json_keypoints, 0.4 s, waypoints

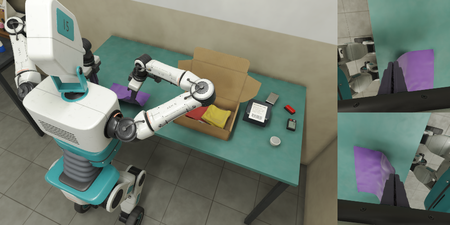R 319 -85 135, -1 31 -95, -100 -7 -1, 2. L 315 141 120, 1 0 -100, 100 7 1, 3. Base. Camera -360 -579 1018, 58 25 -77, 40 -91 1
{"right": {"points": [320.4, -122.0, 248.7, 329.7, -84.2, 134.6, 307.8, -85.8, 134.4]}, "left": {"points": [313.3, 141.2, 240.1, 326.0, 142.0, 120.2, 303.5, 140.4, 119.9]}, "base": [0.0, 0.0, 0.000]}

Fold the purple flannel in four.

{"right": {"points": [317.3, -123.1, 246.4, 324.4, -84.9, 132.5, 304.5, -86.4, 132.5]}, "left": {"points": [309.9, 140.6, 236.6, 321.9, 141.6, 116.7, 298.7, 140.0, 116.6]}, "base": [-0.1, 0.0, 0.000]}
